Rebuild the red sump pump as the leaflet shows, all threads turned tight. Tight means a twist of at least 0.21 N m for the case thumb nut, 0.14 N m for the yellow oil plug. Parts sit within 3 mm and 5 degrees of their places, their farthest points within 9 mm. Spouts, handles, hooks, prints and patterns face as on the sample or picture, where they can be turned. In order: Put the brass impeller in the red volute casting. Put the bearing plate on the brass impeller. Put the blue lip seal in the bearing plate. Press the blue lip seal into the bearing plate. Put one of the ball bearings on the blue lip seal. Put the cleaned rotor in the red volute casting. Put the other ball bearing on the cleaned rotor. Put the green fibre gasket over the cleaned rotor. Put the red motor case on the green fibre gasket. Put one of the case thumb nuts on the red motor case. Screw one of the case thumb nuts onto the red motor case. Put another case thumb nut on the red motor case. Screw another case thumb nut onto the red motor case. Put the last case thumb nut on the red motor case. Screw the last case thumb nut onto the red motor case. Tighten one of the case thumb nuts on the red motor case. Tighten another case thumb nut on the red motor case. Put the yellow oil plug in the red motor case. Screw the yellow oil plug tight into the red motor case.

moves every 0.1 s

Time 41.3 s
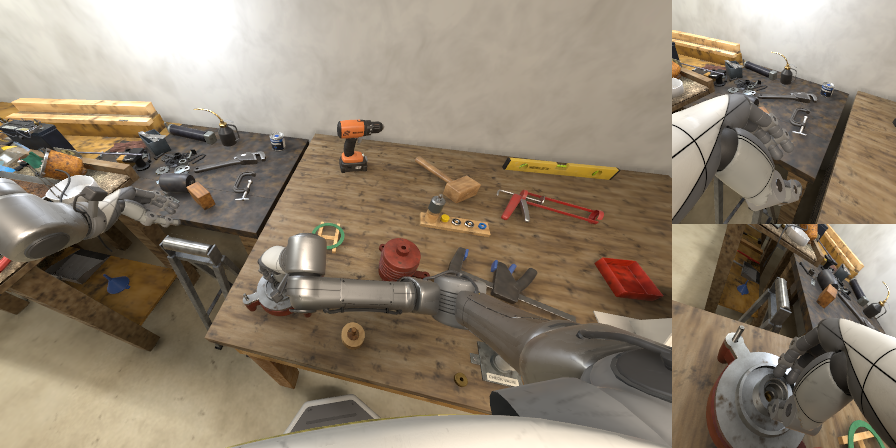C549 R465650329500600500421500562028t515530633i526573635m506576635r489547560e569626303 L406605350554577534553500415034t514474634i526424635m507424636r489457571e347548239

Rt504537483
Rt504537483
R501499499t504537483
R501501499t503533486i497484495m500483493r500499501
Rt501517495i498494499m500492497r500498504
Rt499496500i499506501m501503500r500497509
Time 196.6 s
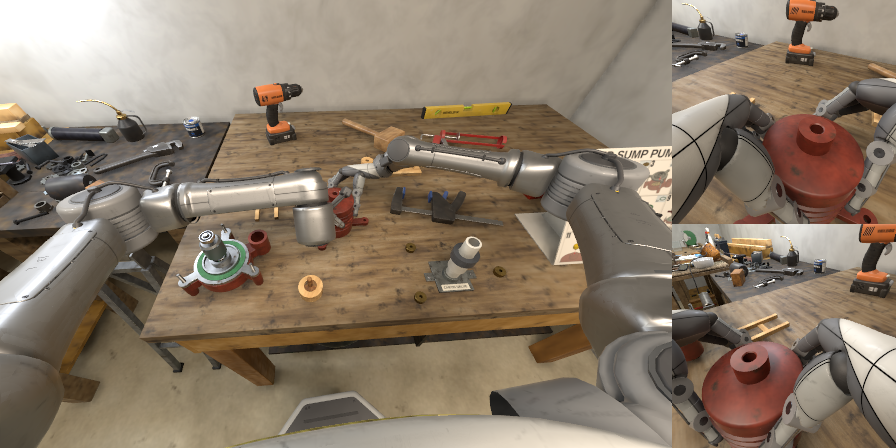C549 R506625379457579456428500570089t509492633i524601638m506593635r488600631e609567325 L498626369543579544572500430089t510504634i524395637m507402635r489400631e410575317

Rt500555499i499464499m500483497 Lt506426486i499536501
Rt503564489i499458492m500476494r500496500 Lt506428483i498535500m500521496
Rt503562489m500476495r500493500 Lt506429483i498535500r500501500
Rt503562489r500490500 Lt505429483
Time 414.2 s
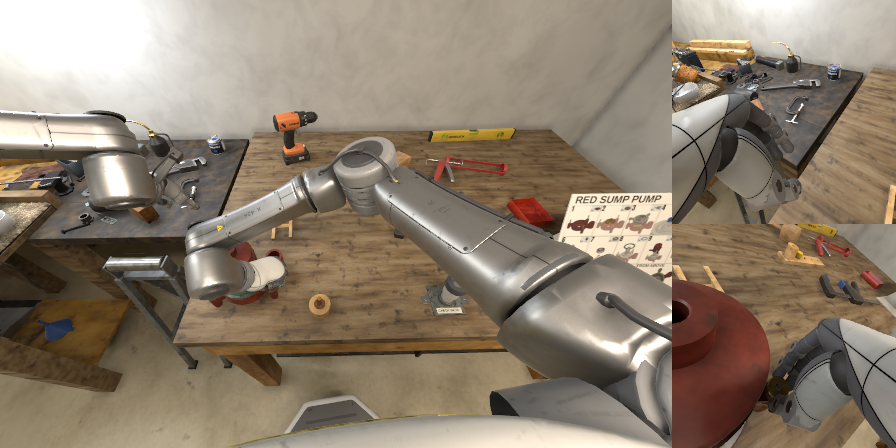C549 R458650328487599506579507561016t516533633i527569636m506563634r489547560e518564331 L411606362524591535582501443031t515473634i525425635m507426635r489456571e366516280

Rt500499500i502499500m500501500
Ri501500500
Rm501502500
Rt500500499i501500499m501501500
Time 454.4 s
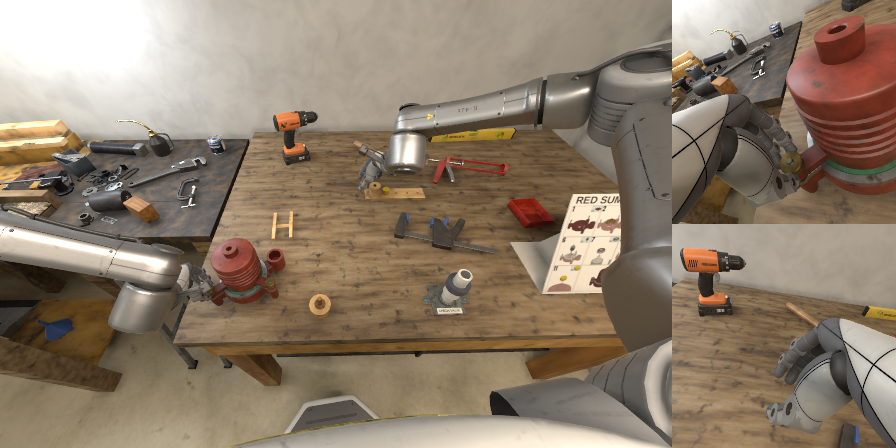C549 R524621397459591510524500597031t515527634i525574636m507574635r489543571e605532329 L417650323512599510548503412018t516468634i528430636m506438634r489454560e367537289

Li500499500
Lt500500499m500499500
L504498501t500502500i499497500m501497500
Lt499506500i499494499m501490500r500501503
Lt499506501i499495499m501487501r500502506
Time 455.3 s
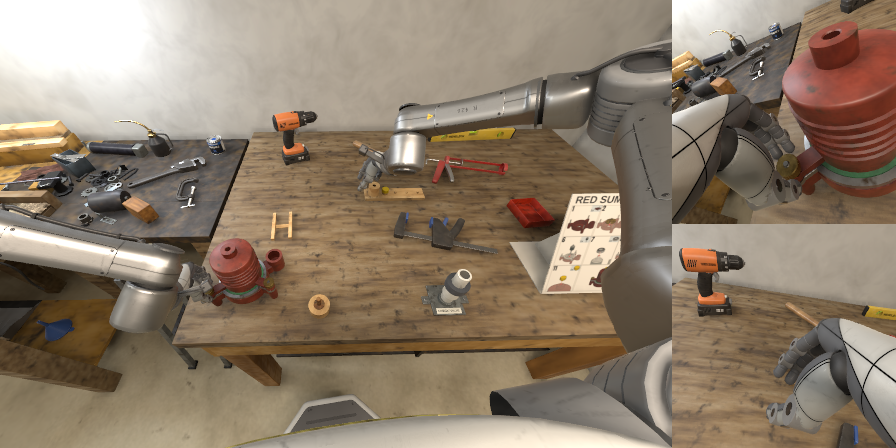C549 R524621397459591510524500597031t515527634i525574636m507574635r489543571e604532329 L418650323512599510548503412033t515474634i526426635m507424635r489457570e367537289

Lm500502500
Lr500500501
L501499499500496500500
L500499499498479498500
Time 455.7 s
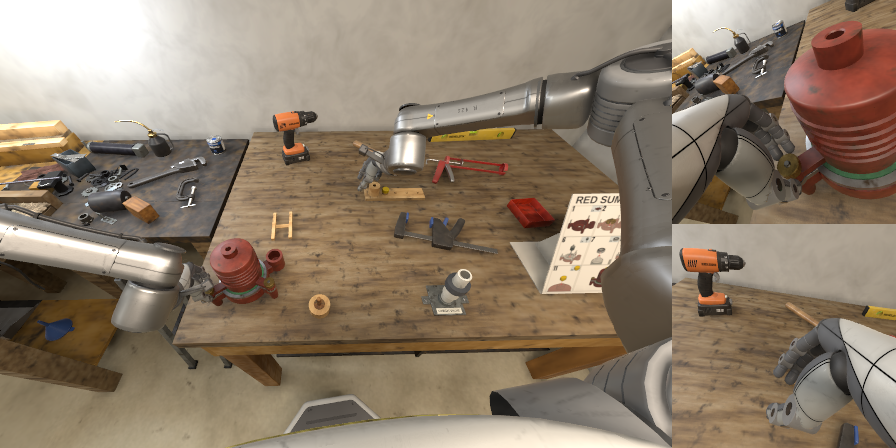C549 R524621397459591510524500597031t515527634i525574636m507574635r489543571e604532329 L418650323512599510554502416032t515473635i526426635m507426635r489457571e367537289

L500500500495462496500e514513519
L501500499494453495500
L502499499494451495500
L501499499494452496500
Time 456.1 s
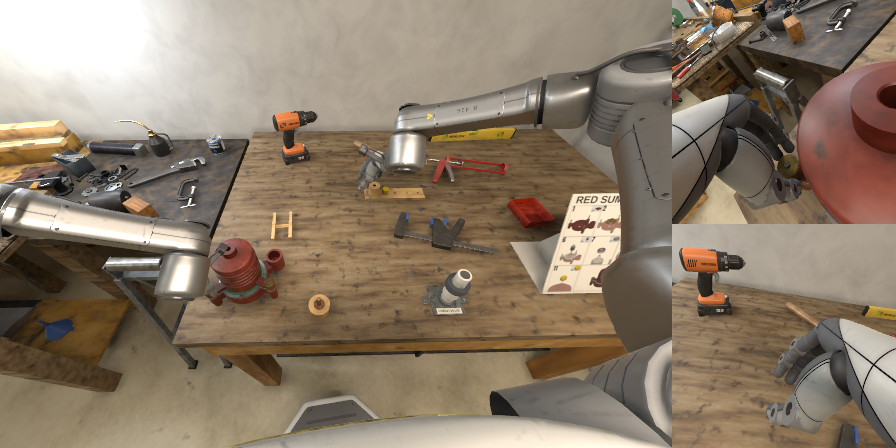C549 R524621397459591510524500597031t515527634i525574636m507574635r489543571e604532329 L417650323512599511595491470032t515473635i526426635m507426635r489457571e371544295

L501499499494455496500e508513511
L501500498496471497500
hold
hold
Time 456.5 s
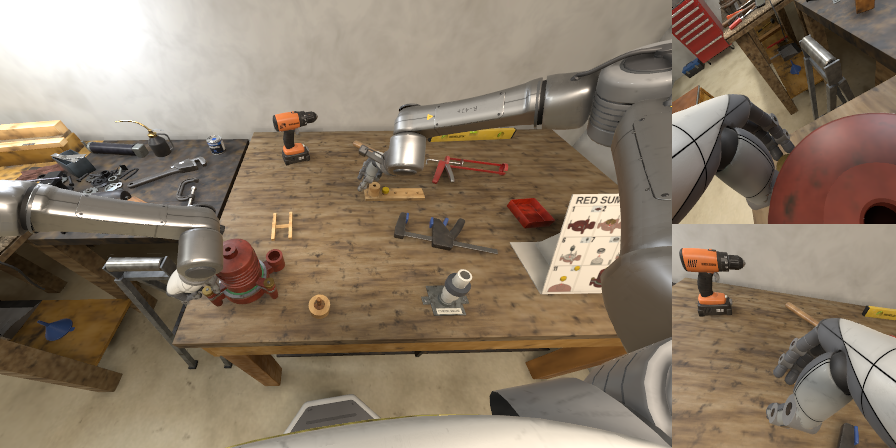C549 R524621397459591510524500597031t515527634i525574636m507574635r489543571e604532329 L418650323512599510599488505032t515473635i526426635m507426635r489457571e374548298

hold
Lt501496500i500503500m500503500
Lt501494500i500505500m500504500
Lt501494500m500504500
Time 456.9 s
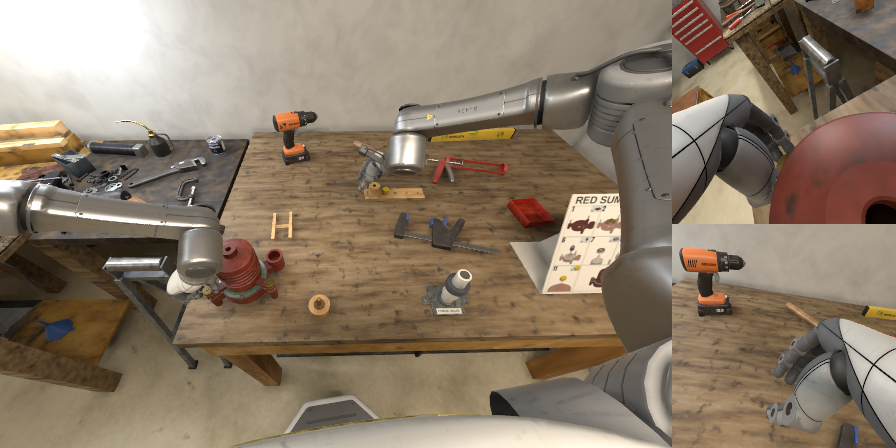C549 R524621397459591510524500597031t515527634i525574636m507574635r489543571e604532329 L418650323512599510599488504027t515471635i526428635m507428635r489457571e374547298

L500499499t500499500i500505500m500505500
Li500505500m500505500
Li499505500m500505500
Lt501489498i499503499m500502499
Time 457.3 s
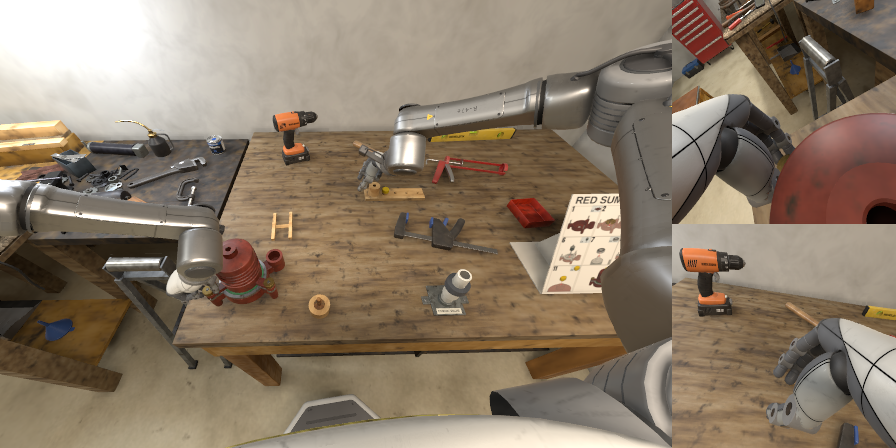C549 R524621397459591510524500597031t515527634i525574636m507574635r489543571e604532329 L418650323512599510599488504023t515471635i526433636m507432636r489457571e374547298

Lt503474492i498508497m499508496r500499497
Lt505461484i497515494m499514493r500500497
Lt505460482i497517493m499516492r500500497
Lt505461483i497519493m499517492r500500497
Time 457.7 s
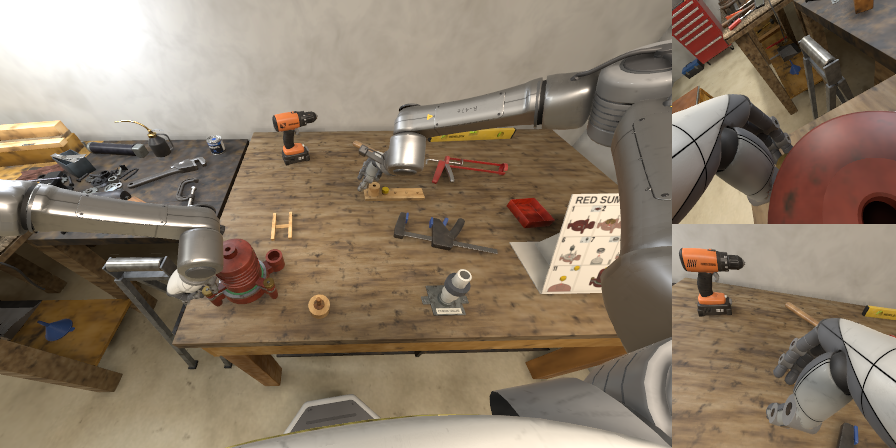C549 R524621397459591510524500597031t515527634i525574636m507574635r489543571e604532329 L418650323512599510599488504019t516467634i525432635m507433635r489457568e374548298

Lt504462483r500500497
L499499499501505500500t504462483r500500497
L499498499502515501500t504462483r500499497
L499498499502522502500t504462483m500516493r500499497
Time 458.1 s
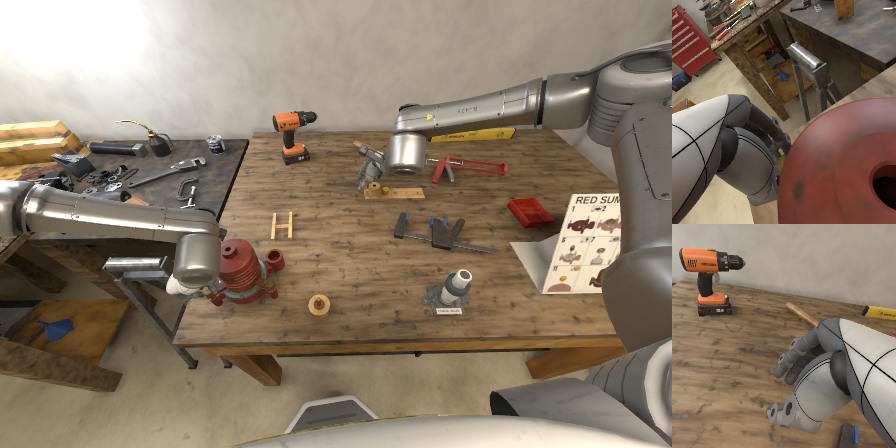C549 R524621397459591510524500597031t515527634i525574636m507574635r489543571e604532329 L418650323512599510599489494019t516468634i525432635m506433634r489456565e373547298

L499498499503524503500t504462483r500499497
L499498500504525502500t504462483m500514494r500499497
L500498501504525502500t504462483i497520492
L500498502503525503500t504462483m500511495r500499499
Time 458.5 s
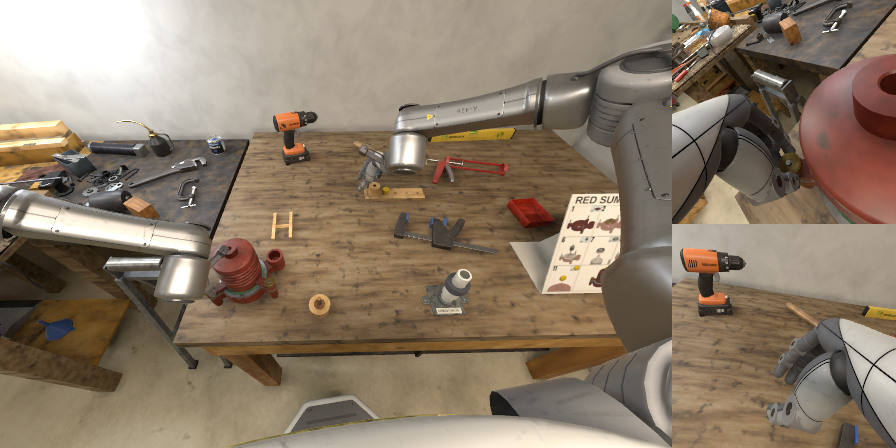C549 R524621397459591510524500597031t515527634i525574636m507574635r489543571e604532329 L418651323512599510589494455017t516467634i525431636m506436634r489455561e372544296

L500498502503525503500t503462483r500499499e495489494
L501498502504525502500t503462483i498521492
L501498502504525502500t503462483
L501498502504525502500t503463484
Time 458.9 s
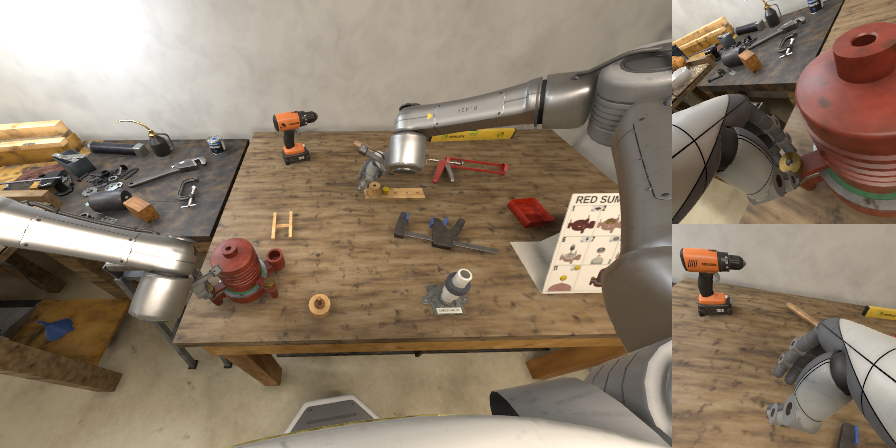C549 R524621397459591510524500597031t515527634i525574636m507574635r489543571e604532329 L417650323512599510567499426015t516465634i527432635m507437634r489454560e369540292

L502498502504525503500t505462483m499514493e494489492
L503497502503520502500t505463483
L504497502502510501500t505463483i495521492m499511494
L504497502501503500500t505463483i495522492
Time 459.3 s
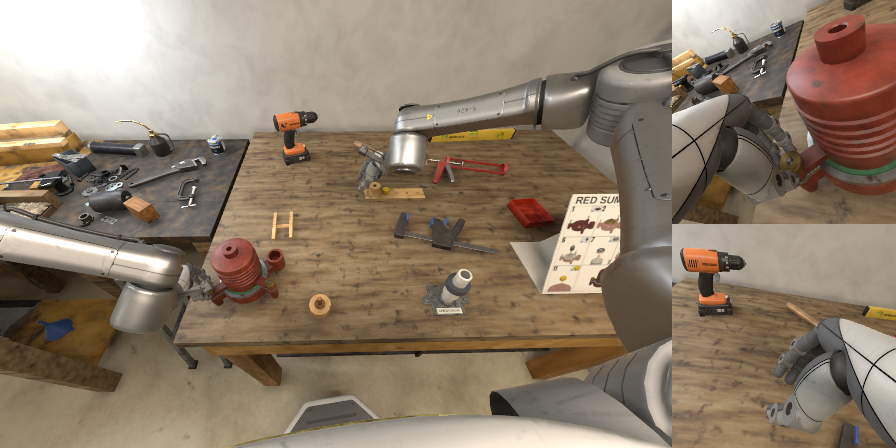C549 R524621397459591510524500597031t515527634i525574636m507574635r489543571e604532329 L417651323512599510549503413014t516465634i526430636m506439633r489454560e367537289

Lt505463483
Lt505463483i496524491m500510495
Lt502480493i498513496m500505497
Lt500500499i500501500m501500500
Lt500501500i501500500m500499500
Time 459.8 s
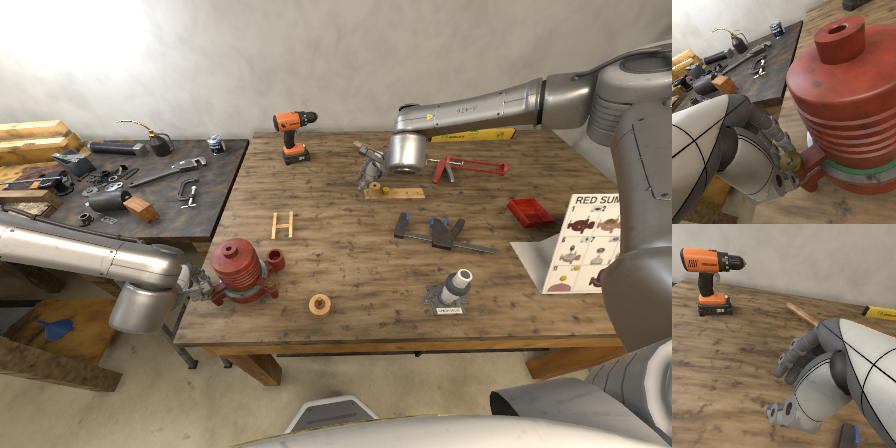C549 R524621397459591510524500597031t515527634i525574636m507574635r489543571e604532329 L417651323512599510549503413016t516466634i526429636m505439633r489454560e367537289

Li500499500
Lt500499500m500498500
Lt500499500i499499500
Lt500503499i500495499m501493500r500500501
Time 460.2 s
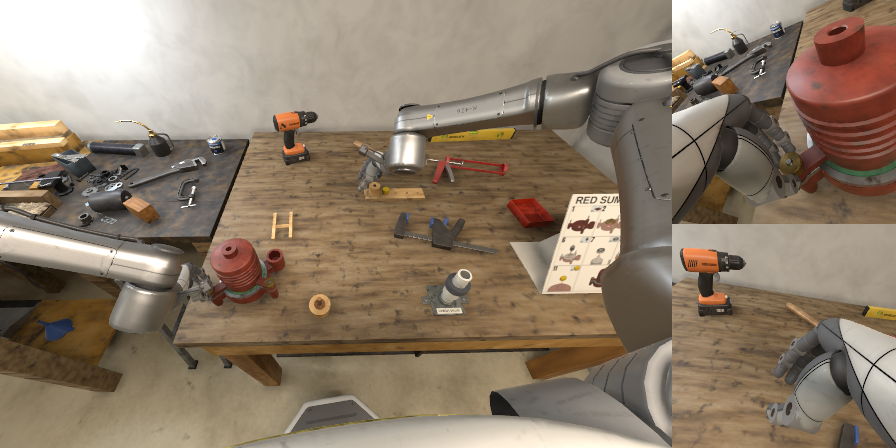C549 R524621397459591510524500597031t515527634i525574636m507574635r489543571e604532329 L417650323512599510549503413021t515469634i526428636m505436634r489454560e367537289

Lt499506499i500494499m501488501r500502505
Li500497499m502487501r500503507
Li500501500r500503507
Lt500500501m501498501r500501506
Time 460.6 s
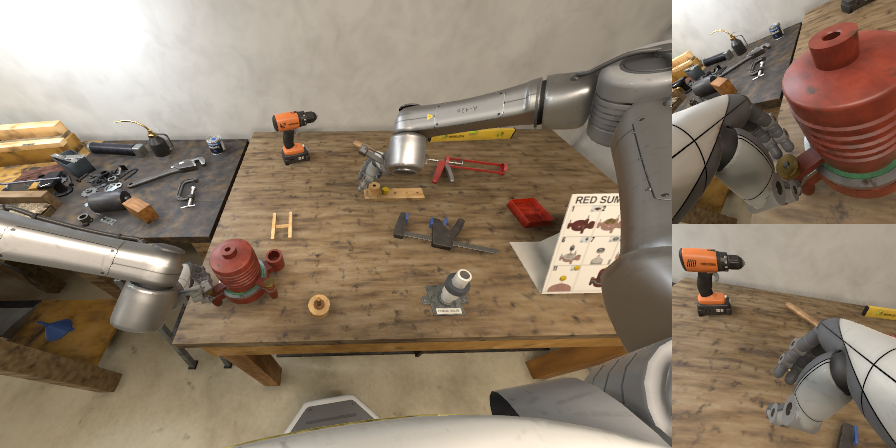C549 R524621397459591510524500597031t515527634i525574636m507574635r489543571e604532329 L418650323512599510549503413034t515474633i526425635m507423635r489457567e366537289

Lm500502501r500500504
hold
Lt500499500r500500502
Lr500500501
L500499499499489499500
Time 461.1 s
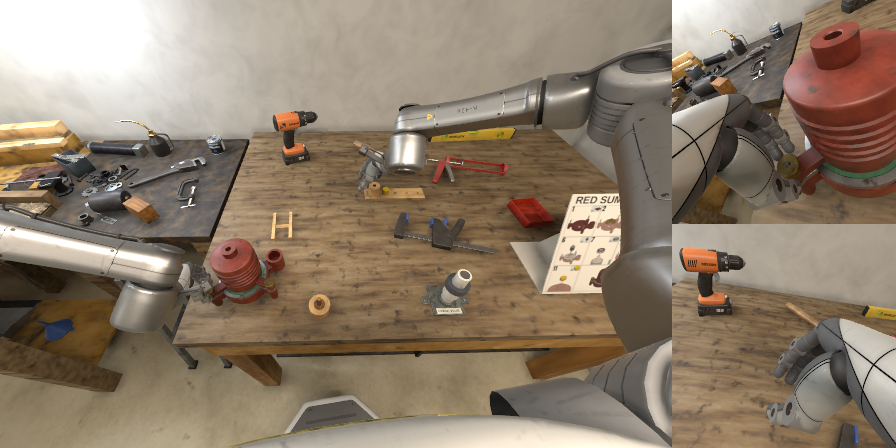C549 R524621397459591510524500597031t515527634i525574636m507574635r489543571e604532329 L418650323512599510549503413032t515473634i526426635m507425636r489457571e367537289

L500499499496470497500
L501500499494456496500e515515521
L501500500494452496500
L501500499494451496500
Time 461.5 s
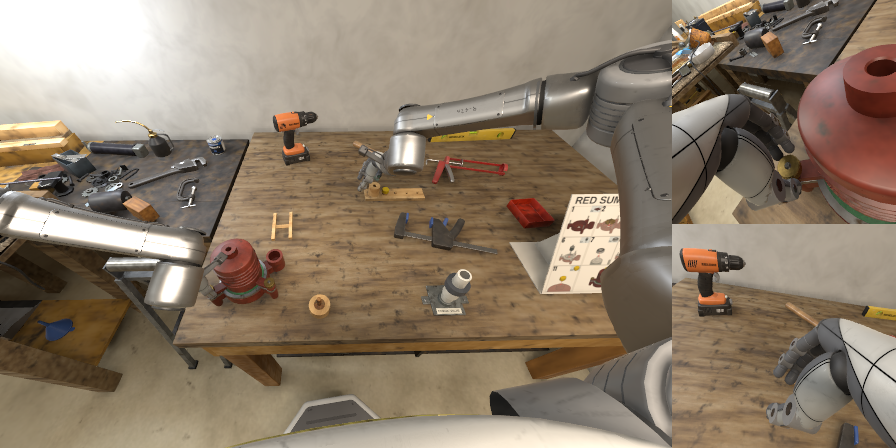C549 R524621397459591510524500597031t515527634i525574636m507574635r489543571e604532329 L417650323512599510588494453031t515473634i526426635m507425636r489457571e371543295

L501499499494452495500e509515511
L501499498495463496500
L501499499497482498500
hold
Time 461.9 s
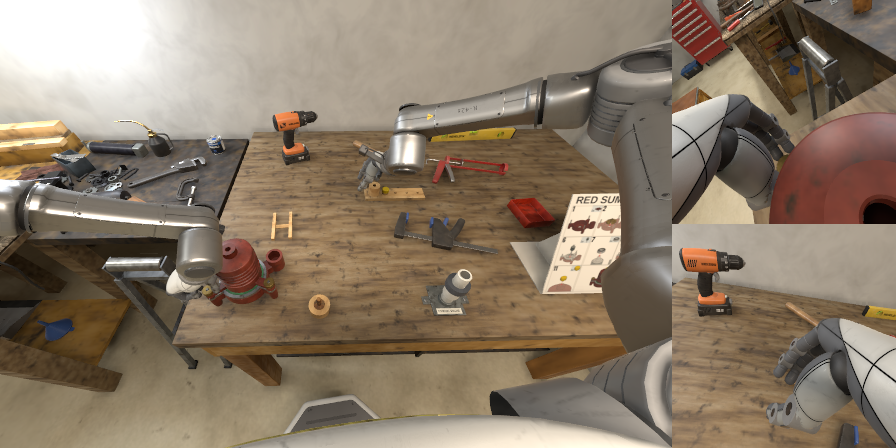C549 R524621397459591510524500597031t515527634i525574636m507574635r489543571e604532329 L418650323512599510599488504031t515473634i526426635m507425636r489457571e373547298

hold
hold
Lt501497500i500504500m500504500
Lt501495500i500505500m500506500
Li500505500
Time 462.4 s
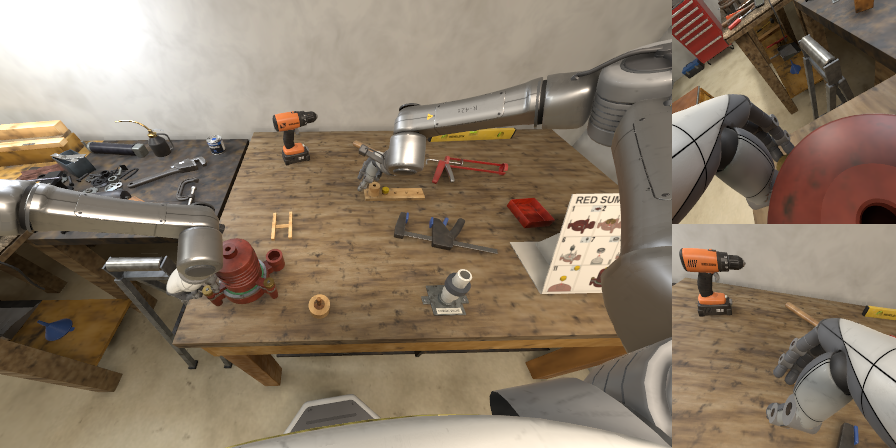C549 R524621397459591510524500597031t515527634i525574636m507574635r489543571e604532329 L418650323512599509599488504026t515471634i526429636m507429636r489457571e373547298

Lt500501500i500505500m500506500
Lt500501500i500505500m500501500
Li500503500m500501499
Lt502484496i499506498m500507497r500500499
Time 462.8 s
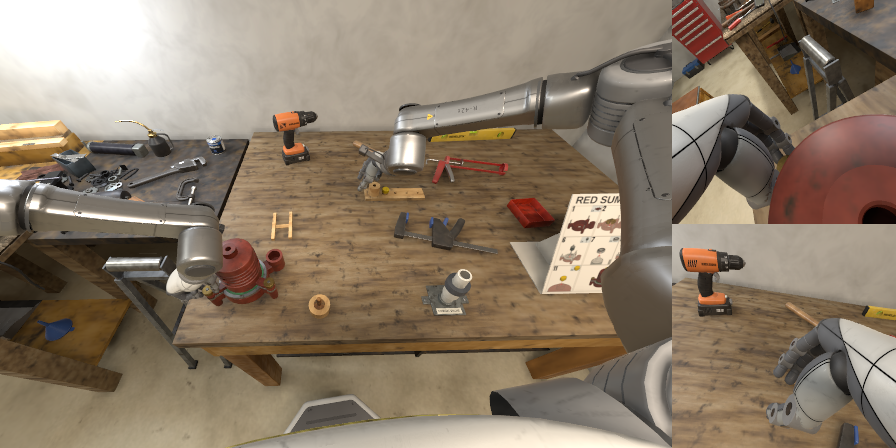C549 R524621397459591510524500597031t515527634i525574636m507574635r489543571e604532329 L418650323512599509599488504024t515472634i526433636m507431636r489457571e374547298

Lt503471490i498511495m499514494r500500497
Lt503471490i498512495
Lt503473491r500500497
Lt503470489i497514495m500514494r500500497
